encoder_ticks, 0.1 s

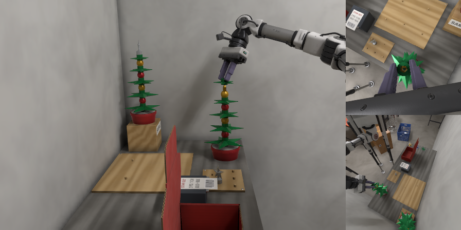R joints 56 102 -78 66 -56 93 -65, 828 -117 320, 7 50 -86, 99 -14 0, 25. Torso joints 663. Base. Camera -64 919 512, 74 -63 -24, -66 -75 -4
2680,3204,1159,2801,1414,3110,1312,25,663,0,0,2048

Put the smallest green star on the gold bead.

2682,3198,1157,2807,1411,3105,1312,16,663,0,0,2048
